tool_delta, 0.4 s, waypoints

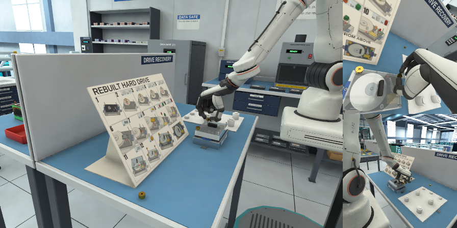R 184 316 898, -2 100 2, -64 -3 77, 7, tips 24 46 154, 25 88 157, 9 61 105, -14 57 94, -30 56 85. Base. Camera 369, 1 31 95, 100 -4 0

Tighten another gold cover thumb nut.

R500500500500500500493t500504500i501493499m500500500r500500500l500500500 B500500500
